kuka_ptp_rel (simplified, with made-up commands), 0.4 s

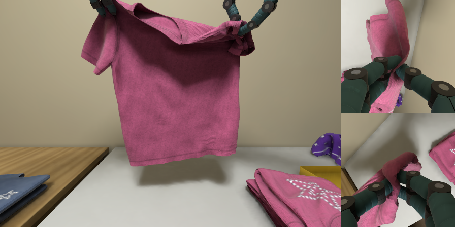R joints 158 56 -135 94 129 -55 173, 534 -158 434, 47 5 -88, -54 -77 -33, 0, tips 0 -12 143, 12 0 145, -12 0 146. L joints 150 60 -120 85 -50 64 42, 537 138 478, 44 -20 -88, 90 4 44, 0, tips 0 5 145, 12 -3 147, -12 -3 147. Torso joints 482. Base. Head 0 9. Camera 201 0 297, 99 0 -15, 0 -100 0

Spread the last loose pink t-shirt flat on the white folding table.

R: PTP_REL {A1 3.43, A2 0.81, A3 -3.71, A4 8.86, A5 0.27, A6 5.79, A7 0.42}
L: PTP_REL {A1 1.64, A2 4.13, A3 2.01, A4 7.50, A5 -4.36, A6 1.46, A7 5.09}
SET_torso({t1 -0.8})
